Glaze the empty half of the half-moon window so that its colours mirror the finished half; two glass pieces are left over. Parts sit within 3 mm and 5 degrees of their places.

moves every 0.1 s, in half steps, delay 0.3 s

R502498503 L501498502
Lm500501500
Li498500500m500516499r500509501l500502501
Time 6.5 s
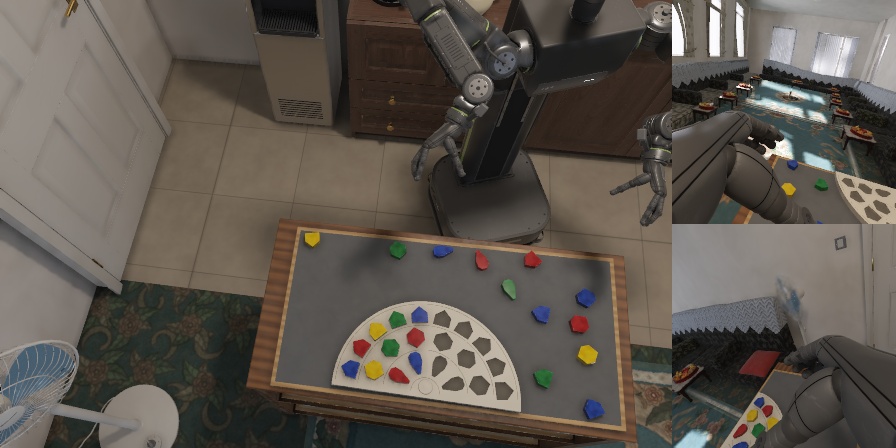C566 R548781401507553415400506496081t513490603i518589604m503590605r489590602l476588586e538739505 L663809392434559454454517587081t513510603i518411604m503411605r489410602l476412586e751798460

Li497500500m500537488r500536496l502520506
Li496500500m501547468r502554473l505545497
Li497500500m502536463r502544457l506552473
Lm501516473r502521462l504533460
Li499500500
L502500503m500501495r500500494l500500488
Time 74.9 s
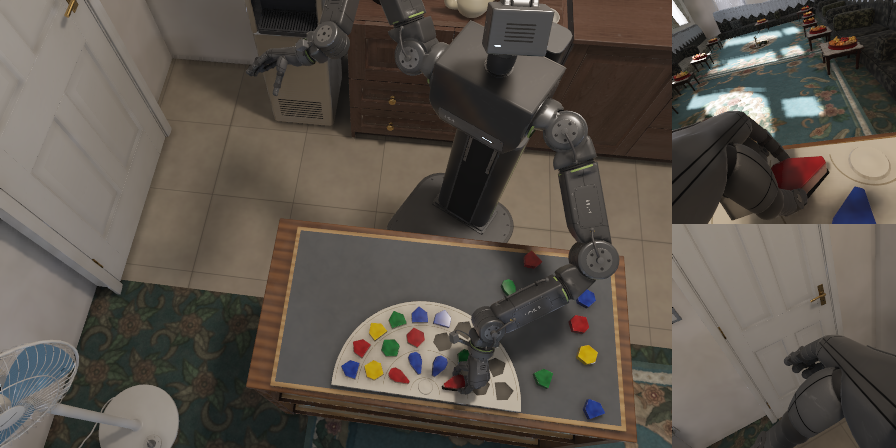C566 R444781470441553439431506572081t513490603i518589604m503590605r489590602l476588586e515739547 L565883303459591490476500597018t512483604i512441605m506463553r491465547l482465543e641822365

hold
L500498500498500504500
L500498500499502508500
L500502500499502508500
L502506500
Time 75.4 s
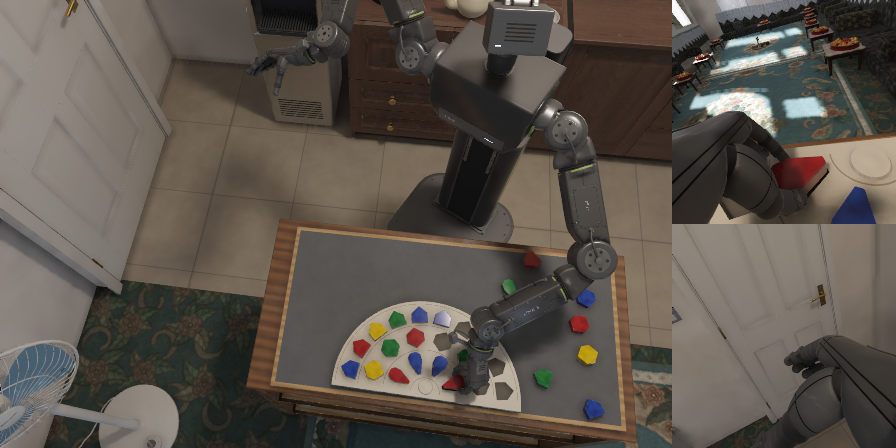C566 R445781470441553439431506572081t513490603i518589604m503590605r489590602l476588586e515739547 L565884302459591489475500597018t512483604i512441605m506463553r491464547l482465543e641823365

L502510500
L500510502
L500510502
L500510502
hold
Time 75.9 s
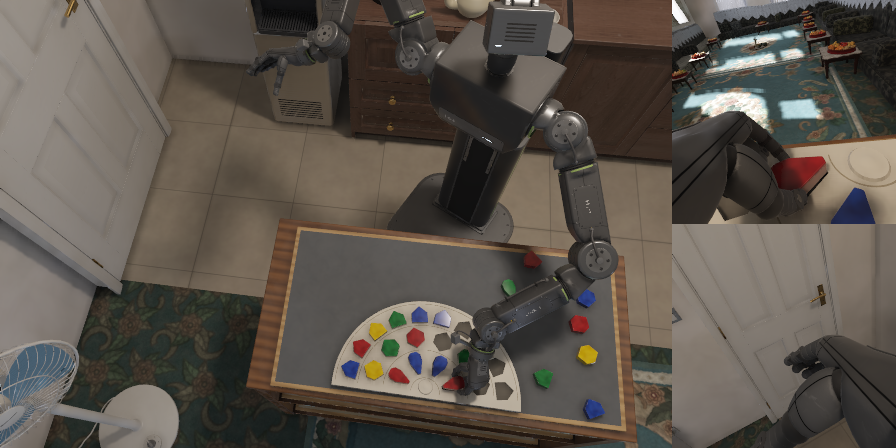C566 R445781470441553439431506572081t513490603i518589604m503590605r489590602l476588586e515739547 L565884302456589489476500597018t512483604i512441605m506463553r491464547l482465543e642824366

hold
L502500502
hold
hold
L502500502498500504500t501492499i501508498
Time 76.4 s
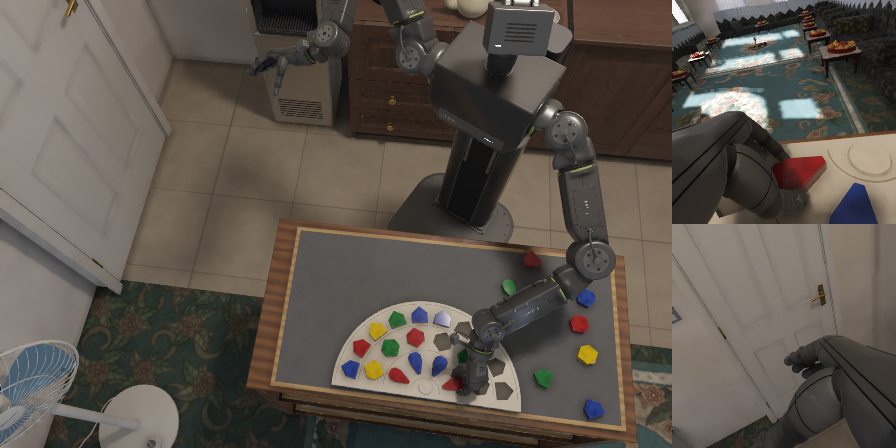C566 R445781470441553439431506572081t513490603i518589604m503590605r489590602l476588586e515739547 L564887302456589489476500597018t512483604i512441605m506463553r491464547l482465543e641825366

L502500502499500508500t500497500i500503500
Lt500501500i500499500
L502500502498500504500t500501500i500499500
L502498502t500502500i500498500
L500494502t500502500i500497500
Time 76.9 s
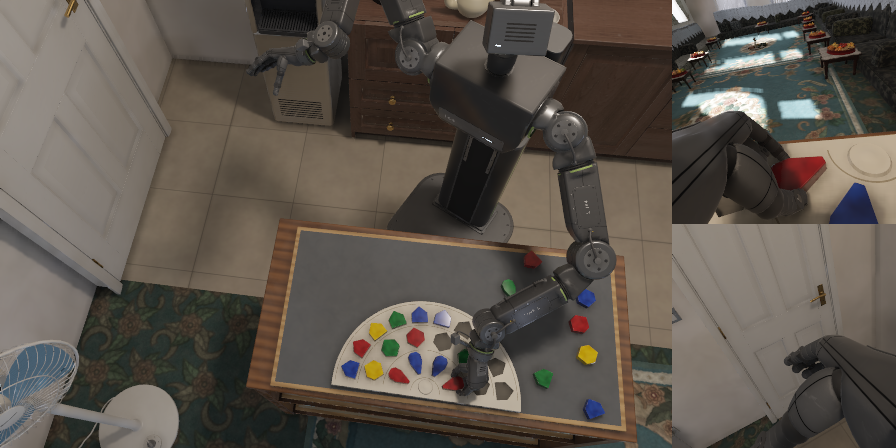C566 R445781471441553439431506572081t513490603i518589604m503590605r489590602l476588586e515739547 L565887302454588489476500597019t512483604i512440606m506463553r491464547l482465543e641825366

L502476502t500505500i500492500m500500501r500500501l500500501
L508456501500496502500t500510500i500488500m500501505r500501504l501502502
L542444495500478500500t500510500i500489500m500502506r500501503l500502504
L579446489500458500500t501507500m500501506r500501505l500501503e544470499
L615462485500440498500m500500505r500501504l500500502
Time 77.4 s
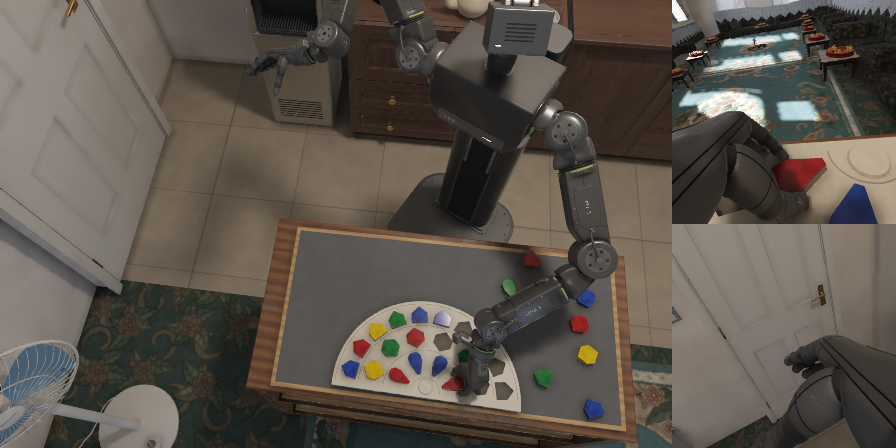C566 R445781470441553439431506572081t513490603i518589604m503590605r489590602l476588586e515739547 L565886302452587488476500597025t512486604i512436606m506463553r491464548l482465543e642825367

L635478481500430498500r500501504l501500501
L645490480502424498500r500500502l501500501
L646496478502422498500l500500501
L648498477502422498500r500500501l500500501
L648500477502422498500l500500501e519488504
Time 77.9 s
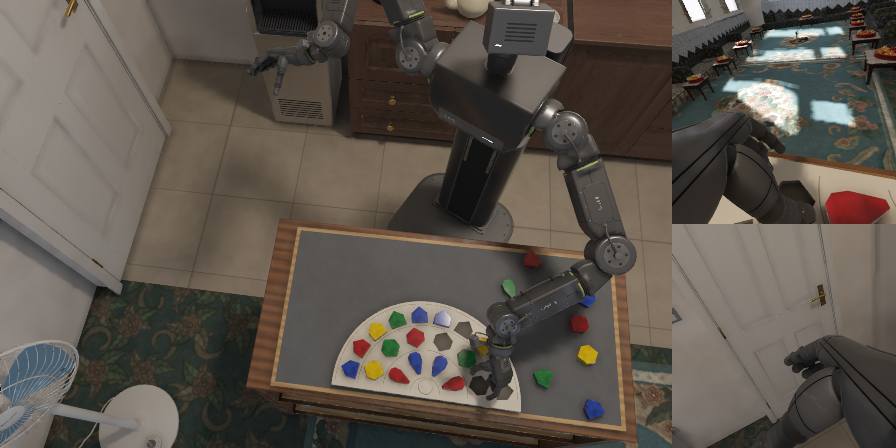C566 R445781471441553439431506572081t513490603i518589604m503590605r489590602l476588586e515739547 L579877300457587477452500588039t512496604i512425606m506464561r491466553l482467547e652820367

L646500478502422498500l501500501e509466491
L646502476502420498500l501500501e498444480
L648498475502420498500l500500501e487432471
L650498473502420498500l500500501e477444474
L642508476502424498500e468476480
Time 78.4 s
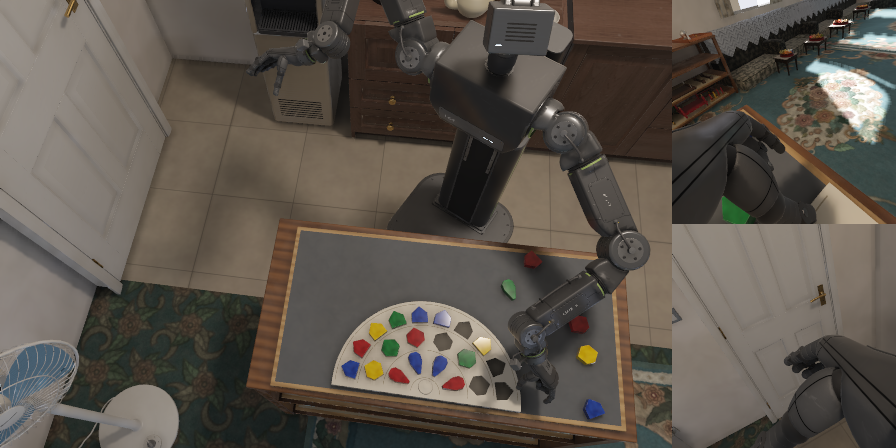C566 R445781470441553439431506572081t513490603i518589604m503590605r489590602l476588586e515739547 L610876294476588459412499548039t513496604i512425606m506464562r491466555l482467548e658817368

L624522478502432500500
L593538486502450500500
L559544491500468500500
L530534499500484498500
hold
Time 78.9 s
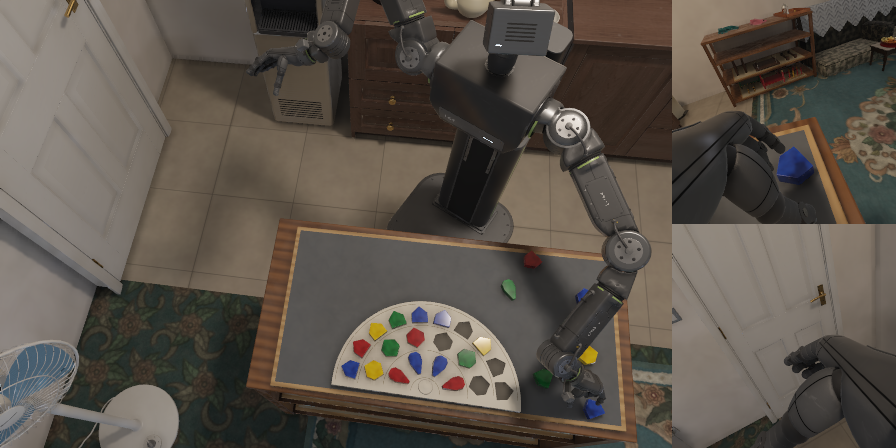C566 R445781470441553439431506572081t513490603i518589604m503590605r489590602l476588586e515739547 L642878288503589454400500493039t513496604i512425606m506464562r491466556l482467550e653808364

hold
hold
hold
hold
L498510500500494500500t500495500i500503500
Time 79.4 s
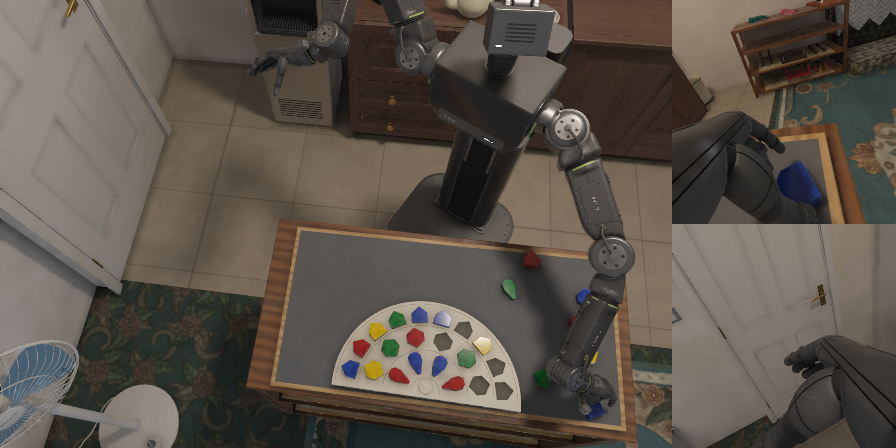C566 R445781470441553439431506572081t513490603i518589604m503590605r489590602l476588586e515739547 L652885287512589456403500474039t513496604i512425606m506464562r491466556l482467550e648813363

L498522500500488500500
L498528502i500503500
L498526504t500496500i500503500
L500516504i500503500
Lt500496500i500504500
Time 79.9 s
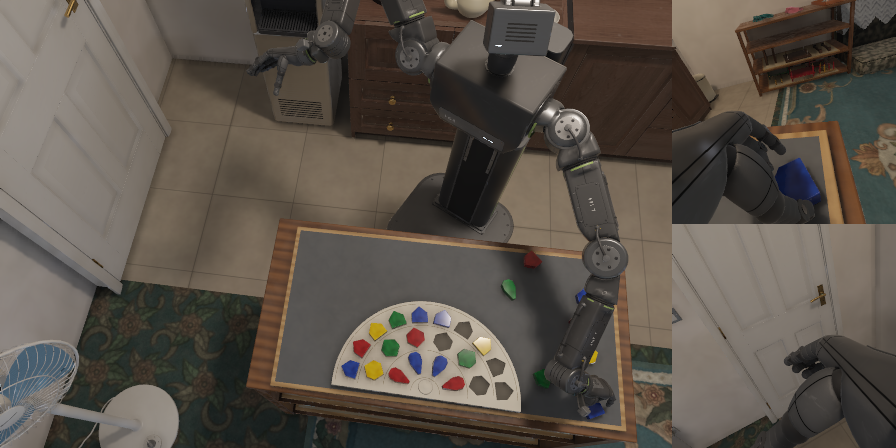C566 R445781470441553439431506572081t513490603i518589604m503590605r489590602l476588586e515739547 L652886286513589456404500472035t513493604i512427606m506464562r491466556l482467550e644815363

Lt500496500i500504500
Lt500496500i500504500
Lt500496500i500505500
Lt500499500i501502500
L498486502t500495499i501507499r500500499l500500499
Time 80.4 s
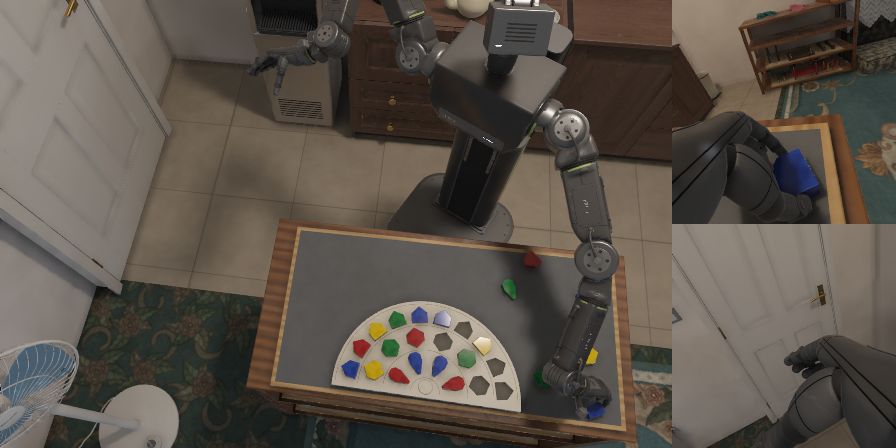C566 R445781470441553439431506572081t513490603i518589604m503590605r489590602l476588586e515739547 L652890287514589457405500469028t513488604i512432606m506464562r491466556l482467550e641818363

L496462502500502500500t500490498i501511498m500500497r500500497l501500498
L484440504500516500500
L465426508500538500500t501488498i501511498l501499498
L445434516500558500500t501488499m500500497r500500498l501500498
L432454520500570500500r500500498l500500498e572454516
L424476519500576502500m500500497r500500498l500500498e556466516
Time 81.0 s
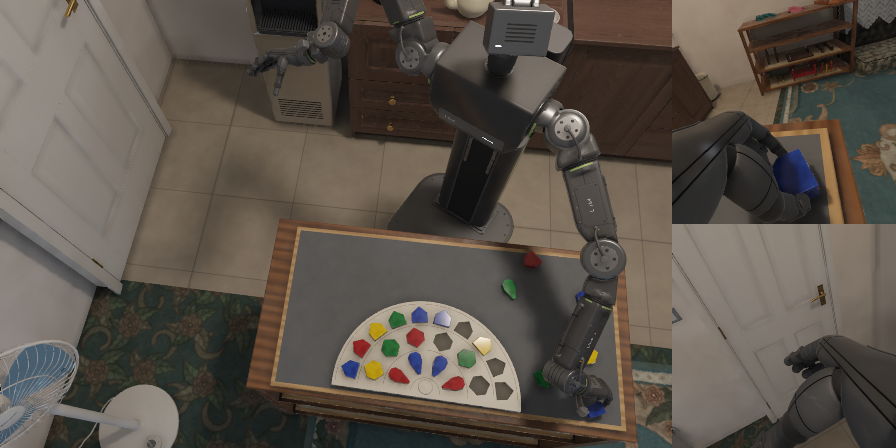C566 R445781470441553439431506572081t513490603i518589604m503590605r489590602l476588586e515739547 L651887287514589457405500470025t512487604i513435605m506464560r491466554l482467548e645814363

L422492519500578502500e544476515
L419498517500580502500m500500497r500500498l500500498
L421500517500580500500
L421498517500580500500
L421498517500580500500m500499499r500499498l500499499
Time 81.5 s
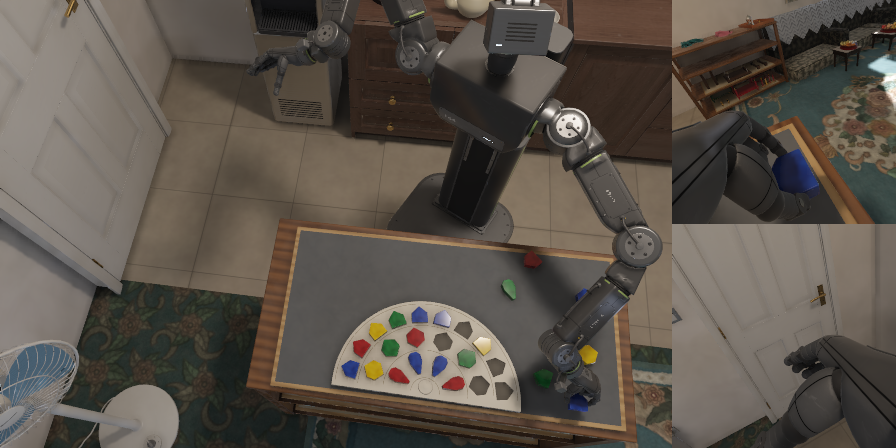C566 R445781471441553439431506572081t513490603i518589604m503590605r489590602l476588586e515739547 L638876289494589455401500515025t512487605i513435605m506464556r492467551l482467545e660805366

L419498517500580502500
L419498515500580502500
L419498515500580502500
L419498513500580500500e498492498
L423502513498578500500e487496491
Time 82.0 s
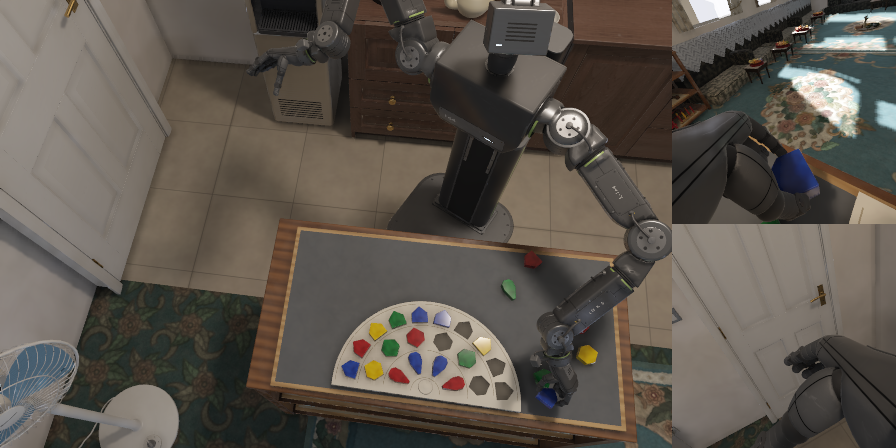C566 R445781470441553439431506572081t513490603i518589604m503590605r489590602l476588586e515739547 L618877293468589468430500572025t512487605i513435605m506463553r492466548l482466543e666803369

L427510512498572502500e474498483
L441524511500558502500e470504483
L458536507500540502500
L478536502498524500500
L490524503t502488498r500499499l500499499
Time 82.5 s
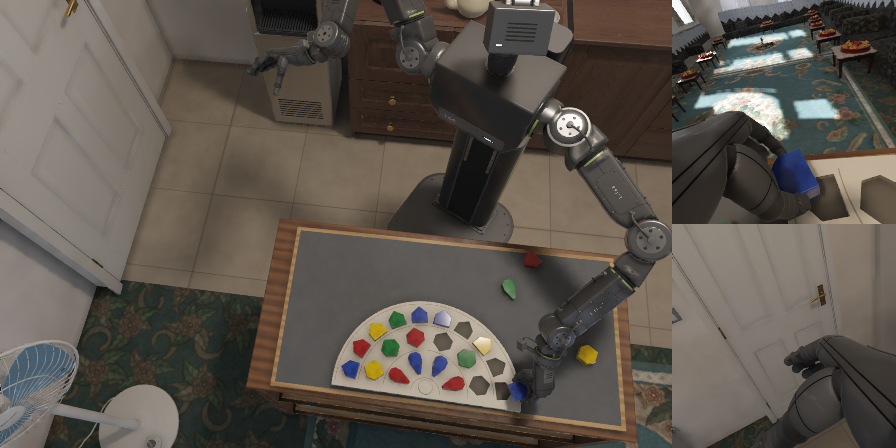C566 R445781470441553439431506572081t513490603i518589604m503590605r489590602l476588586e515739547 L603877296456589489475500597025t512487605i513435605m506463553r492466548l482466543e665802368

hold
hold
hold
hold
L502502502
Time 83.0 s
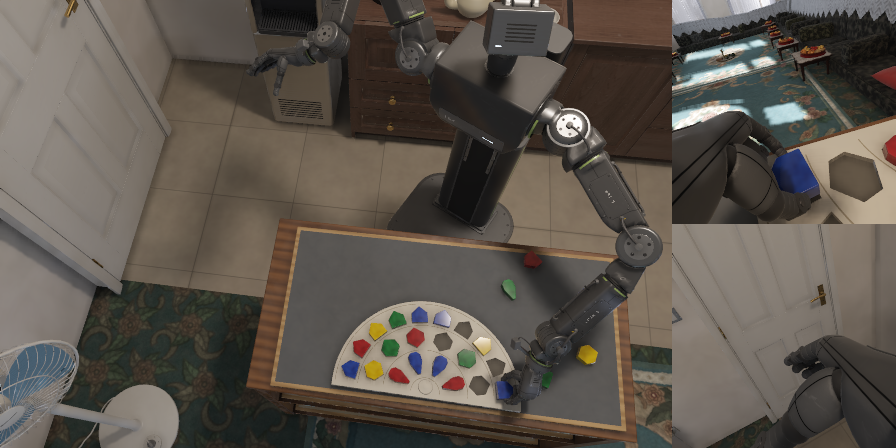C566 R445781470441553439431506572081t513490603i518589604m503590605r489590602l476588586e515739547 L595884298454589499500500600025t513487604i513435605m506463553r492465547l482465542e660805366

L502506502
L502508502500500498500
L502510502
L502512502
L502512502
hold
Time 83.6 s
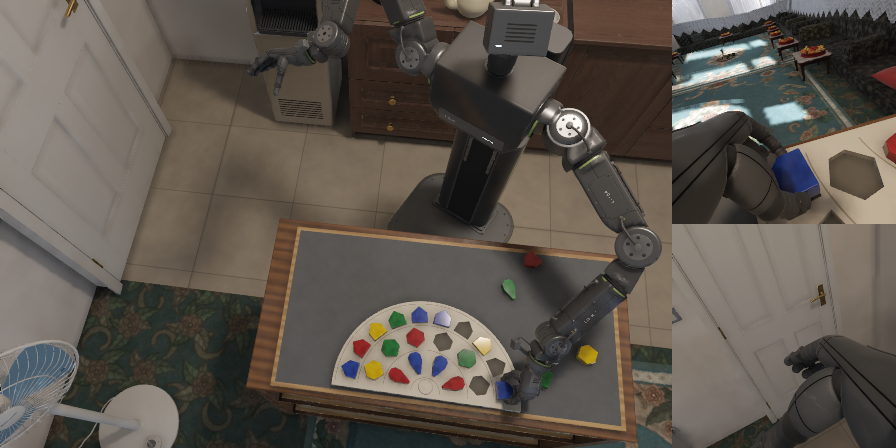C566 R445781470441553439431506572081t513490603i518589604m503590605r489590602l476588586e515739547 L595885298455589499499500600025t513487604i513435605m506463553r492465547l481465542e660805366

hold
hold
hold
L500500502500500504500t500493499i500506499r500499500
L502500500501500508500t500499500i500501500r500499500
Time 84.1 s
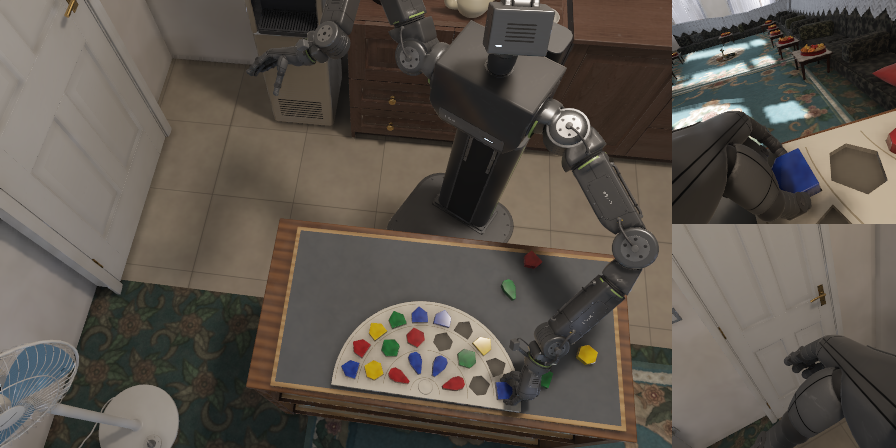C566 R445781470441553439431506572081t513490603i518589604m503590605r489590602l476588586e515739547 L596887298455589499499500600025t514487604i513435605m506463553r492465547l481465542e659807366

Lt500501500i500499500r500501500
L502500500498500504500t500502500i500499500r500501500
L500498502t500502500i500498500
L500492504t500502500i500497500
L500474504t500507500i500492500m500500503r500500502l500501502
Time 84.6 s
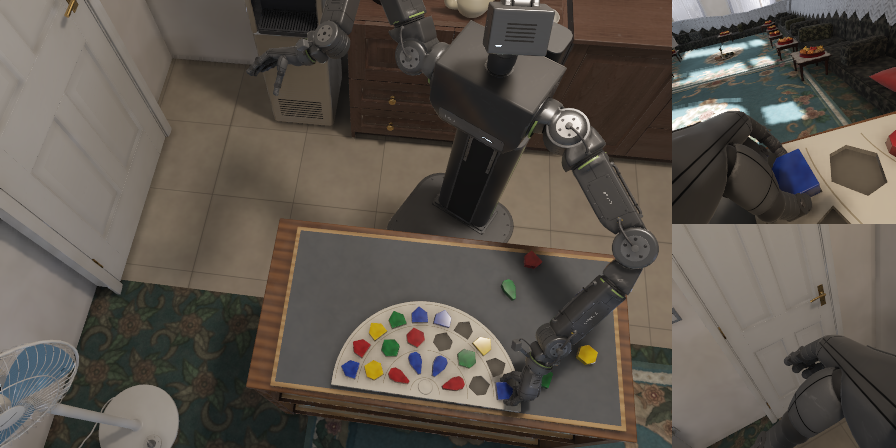C566 R445781471441553439431506572081t513490603i518589604m503590605r489590602l476588586e515739547 L596887297452588500500500600028t514488604i513434605m506463553r492465547l481465542e659807366

L507454505498500498500t499507500i500492500m500500505r500501505l500502504
L528436517485504488500m500501506l500501503
L554430530469508475500i500498500m500500505l501501504
L581442541456516463500m500500504r500500502l501501503
L598460547449524457500l501501503
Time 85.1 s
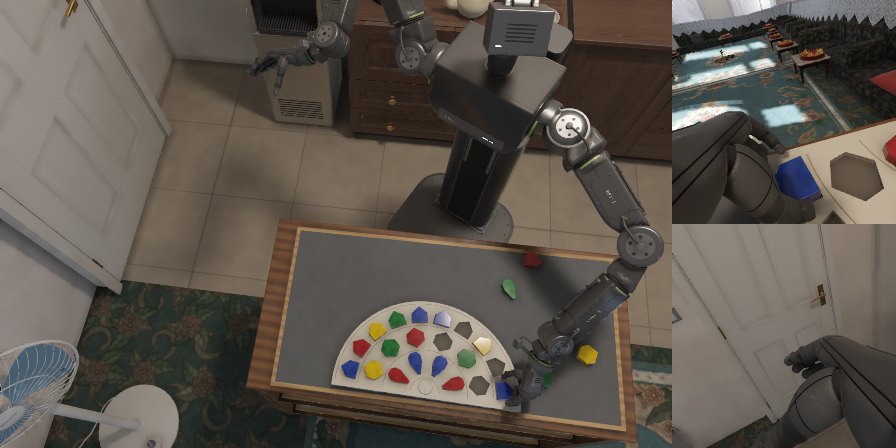C566 R445781470441553439431506572081t513490603i518589604m503590605r489590602l476588586e515739547 L596882298453588498500502600038t513495605i512426605m506463557r492466550l481466545e661805367

L608480552452534453500r500500502
L615492554458540450500m500500501l500500502
L617498555470546445500r500500502
L619500555479546442500
L617502553491544437500
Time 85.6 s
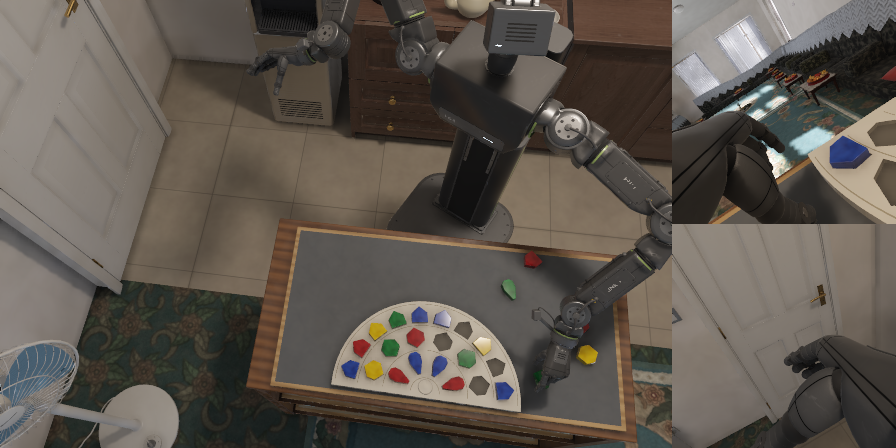C566 R445781471441553439431506572081t513490603i518589604m503590605r489590602l476588586e515739547 L616873306477594474520531593040t513497604i512425605m506463562r492466554l482467549e678799377

L612508552499538434500
L602524545505530433500
L587542541507520437500
L562556529507512451500
L538560518504506467500
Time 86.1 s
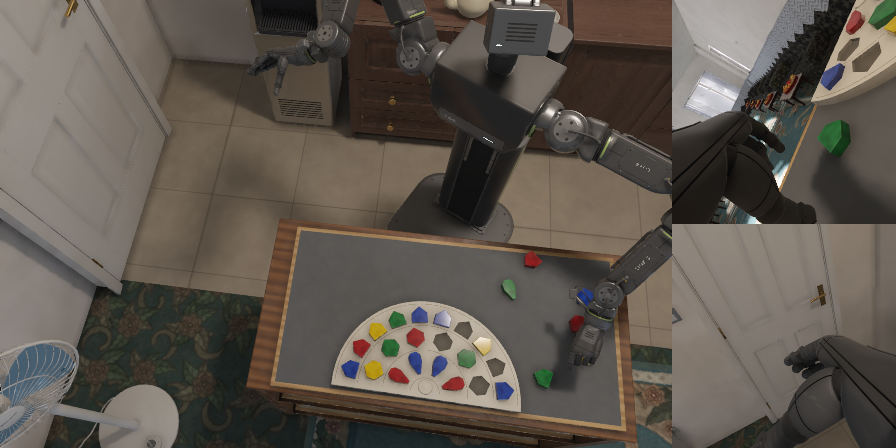C566 R445781471441553439431506572081t513490603i518589604m503590605r489590602l476588586e515739547 L642874317511593465561522576040t513497604i512425605m506463562r492466555l482467550e690790390

L517542510
L507522505
hold
hold
hold
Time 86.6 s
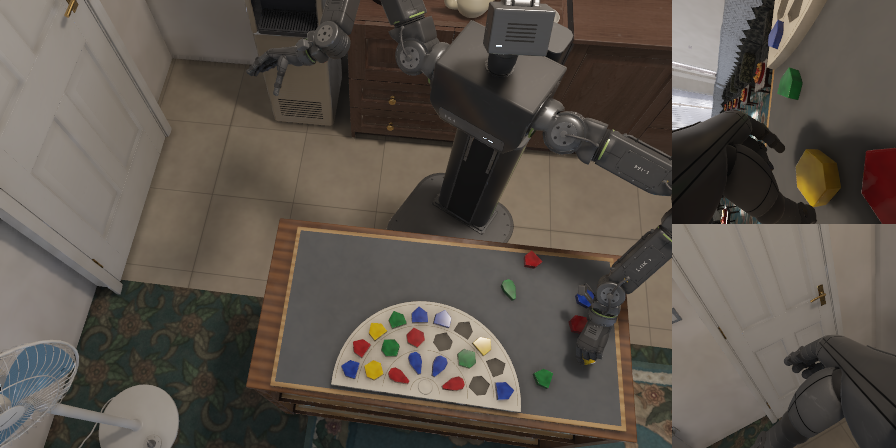C566 R445781470441553439431506572081t513490603i518589604m503590605r489590602l476588586e515739547 L654884321534588467570500572040t513497604i512425605m506463562r492466555l482467550e690790389

hold
L500510500t500496500i500506500
L500520500500502500500
L500528500t500496500i500505500
L500526500t500496500i500505500
L500518502i500505500
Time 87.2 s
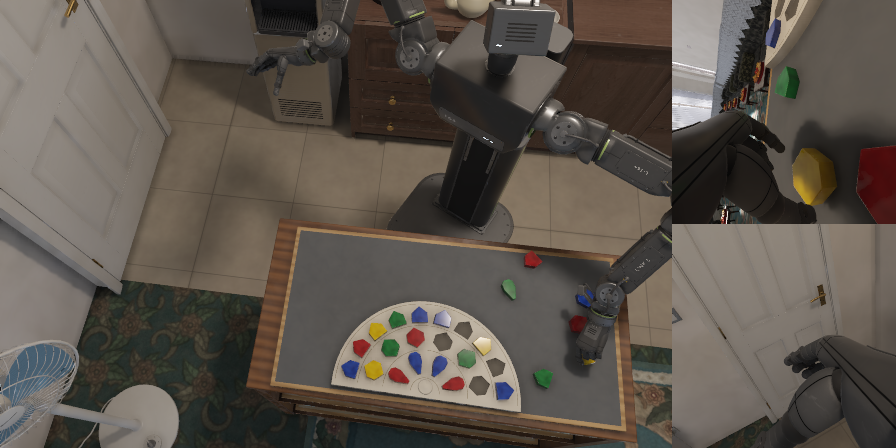C566 R445781470441553439431506572081t513490603i518589604m503590605r489590602l476588586e515739547 L654885321534588467570500572040t513497604i512425605m506463562r492466555l482467550e689790389

Lt500496500i500505500
Lt500496500i500505500
Lt500499500i500501500
Lt501495500i501505500m500500499l500500499
Lt501490499i501509499m500500497r500500498l500500498
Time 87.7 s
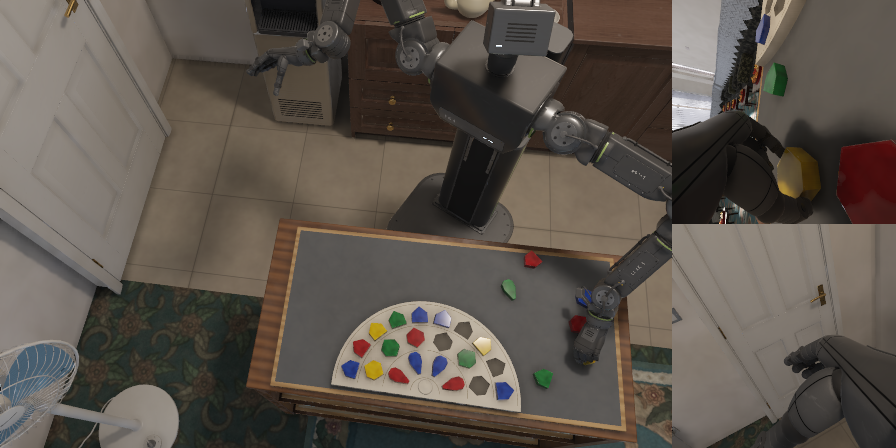C566 R445781470441553439431506572081t513490603i518589604m503590605r489590602l476588586e515739547 L654890321534588467570500571030t512491604i512434605m506463562r492466555l482467550e688793387

L498486500t501489499i501511498l501500498
L496464498t501488499i501512498m500500497r500500497l501500498
L475444493t500488499m500500497l501499498
L442430486r500500498
L403436477500502500500m500500497r500500498l500500498
L374454470
L355474464500504500500m500500498r500500498l500500498
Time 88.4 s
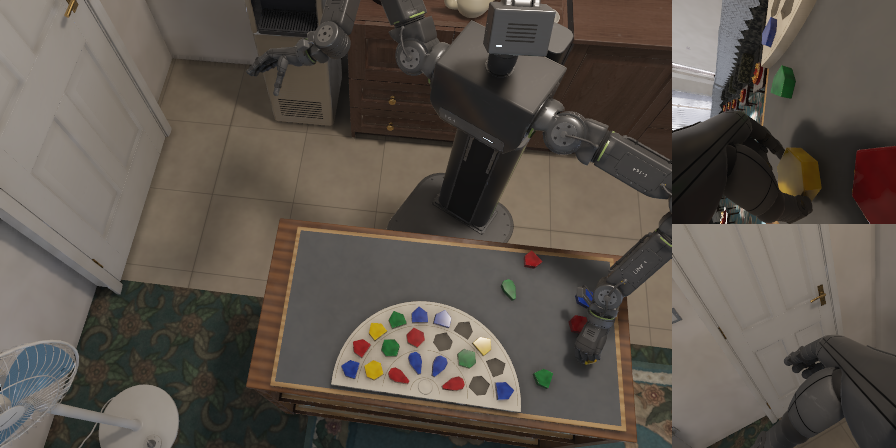C566 R445781470441553439431506572081t513490603i518589604m503590605r489590602l476588586e515739547 L653885321534588467570500571027t513489605i513436605m506463558r492466552l483467547e689791388

L349488463500504500500m500500498r500500498e434560435
L349494463500504500500
L347494463
L347496463498504500500m500499499r499499499l500499499
L347498463
